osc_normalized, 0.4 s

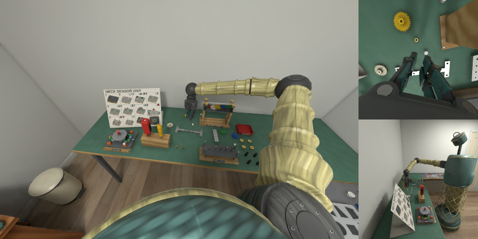R 720 -397 97, 0 0 -100, -87 -49 0, 18. Base. Head -24 44. Camera 125 -36 724, 66 -30 -69, -41 -91 0

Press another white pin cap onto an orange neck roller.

[-0.078, -0.132, -0.240, 0.003, -0.002, -0.086, 0.68, 0.000, 0.000, 0.000, 0.000, 0.000]
